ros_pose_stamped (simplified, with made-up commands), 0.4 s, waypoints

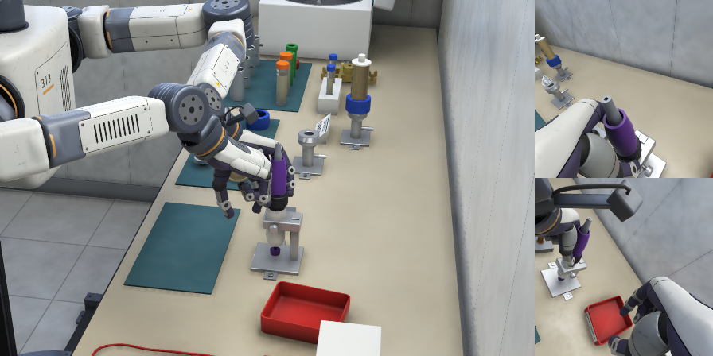R 519 -226 214, 1 1 -100, 87 50 1, 17, tips 15 24 124, 15 69 126, 7 43 74, -10 40 66, -21 39 60. L 548 -45 142, 34 -23 -91, -55 -83 1, 35, tips 15 -21 125, 24 -71 126, 7 -72 126, -10 -40 66, -21 -39 60. Camera 712 -1379 897, -12 87 -47, 99 15 2
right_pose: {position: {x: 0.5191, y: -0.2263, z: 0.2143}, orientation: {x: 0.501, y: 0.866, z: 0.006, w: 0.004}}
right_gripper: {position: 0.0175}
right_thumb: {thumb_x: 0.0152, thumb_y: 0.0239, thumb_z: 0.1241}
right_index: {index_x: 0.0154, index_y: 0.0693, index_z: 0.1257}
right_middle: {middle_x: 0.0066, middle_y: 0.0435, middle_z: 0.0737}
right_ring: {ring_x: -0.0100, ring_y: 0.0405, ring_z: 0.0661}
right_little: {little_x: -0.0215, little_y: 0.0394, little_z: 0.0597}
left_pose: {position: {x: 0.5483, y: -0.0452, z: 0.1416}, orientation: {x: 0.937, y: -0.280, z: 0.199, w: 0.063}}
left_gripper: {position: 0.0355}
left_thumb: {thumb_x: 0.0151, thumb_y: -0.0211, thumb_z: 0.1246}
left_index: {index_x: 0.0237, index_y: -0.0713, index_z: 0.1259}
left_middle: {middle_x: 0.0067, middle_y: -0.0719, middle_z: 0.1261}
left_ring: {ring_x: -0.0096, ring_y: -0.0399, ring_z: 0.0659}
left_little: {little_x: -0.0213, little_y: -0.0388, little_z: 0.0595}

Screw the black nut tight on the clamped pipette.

right_pose: {position: {x: 0.5190, y: -0.2266, z: 0.2142}, orientation: {x: 0.501, y: 0.866, z: 0.006, w: 0.004}}
right_thumb: {thumb_x: 0.0151, thumb_y: 0.0234, thumb_z: 0.1241}
right_index: {index_x: 0.0153, index_y: 0.0690, index_z: 0.1257}
right_middle: {middle_x: 0.0066, middle_y: 0.0436, middle_z: 0.0739}
right_ring: {ring_x: -0.0101, ring_y: 0.0405, ring_z: 0.0656}
right_little: {little_x: -0.0213, little_y: 0.0394, little_z: 0.0597}
left_pose: {position: {x: 0.5483, y: -0.0454, z: 0.1412}, orientation: {x: 0.925, y: -0.318, z: 0.196, w: 0.071}}
left_gripper: {position: 0.0171}
left_thumb: {thumb_x: 0.0179, thumb_y: -0.0513, thumb_z: 0.1153}
left_index: {index_x: 0.0217, index_y: -0.0549, index_z: 0.1214}
left_middle: {middle_x: 0.0061, middle_y: -0.0563, middle_z: 0.1200}
left_ring: {ring_x: -0.0096, ring_y: -0.0405, ring_z: 0.0611}
left_little: {little_x: -0.0202, little_y: -0.0394, little_z: 0.0548}
